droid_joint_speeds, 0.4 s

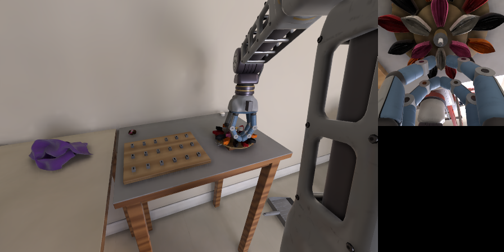R joints 22 11 106 -1 72 82, 713 -168 52, -15 4 -99, -24 -97 -1, 11, tips 18 -13 146, 18 14 146, -18 3 143, -18 -7 144. Torso joints 125. Base. Head -19 28. Camera 327 160 344, 83 -29 -47, -33 -94 0

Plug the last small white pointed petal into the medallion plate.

[0.00, 0.00, 0.00, 0.00, 0.00, 0.00, 0.90, 0.000, -0.059, 0.029, 0.000, 0.085, 0.048, 0.000, 0.062, 0.038, 0.000, -0.066, 0.038, 0.000, 0.000, 0.000, 0.000, 0.00, 0.00]
